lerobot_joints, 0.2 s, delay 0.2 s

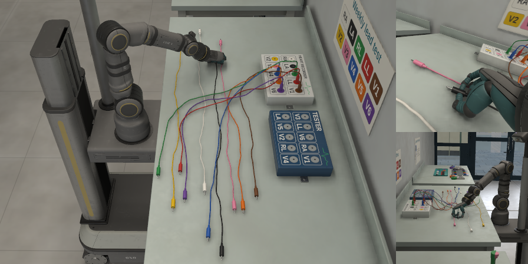R joints -9 -10 27 132 7 11 42, 382 271 848, 1 50 -87, 100 -1 0, 1, tips 15 29 90, 17 48 91, 5 36 58. Torso joints 358. Base. Camera 333 -1155 1917, -1 69 -72, 100 1 -1
{"j1.pos": -8.8, "j2.pos": -10.2, "j3.pos": 27.1, "j4.pos": 131.7, "j5.pos": 6.9, "j6.pos": 11.2, "j7.pos": 42.3, "grip.pos": 1, "thumb_x.pos": 15.2, "thumb_y.pos": 28.6, "thumb_z.pos": 90.0, "index_x.pos": 17.4, "index_y.pos": 48.1, "index_z.pos": 91.3, "middle_x.pos": 5.4, "middle_y.pos": 36.5, "middle_z.pos": 57.6, "t1.pos": 358.1, "forward.pos": 0.0, "left.pos": 0.0, "turn_left.pos": 0.0}

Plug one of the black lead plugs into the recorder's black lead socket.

{"j1.pos": -8.7, "j2.pos": -12.4, "j3.pos": 26.0, "j4.pos": 125.9, "j5.pos": 6.0, "j6.pos": 19.6, "j7.pos": 40.8, "grip.pos": 0, "thumb_x.pos": 15.8, "thumb_y.pos": 36.9, "thumb_z.pos": 86.2, "index_x.pos": 17.3, "index_y.pos": 39.1, "index_z.pos": 87.3, "middle_x.pos": 5.4, "middle_y.pos": 36.5, "middle_z.pos": 54.4, "t1.pos": 358.1, "forward.pos": 0.1, "left.pos": 0.1, "turn_left.pos": 0.0}
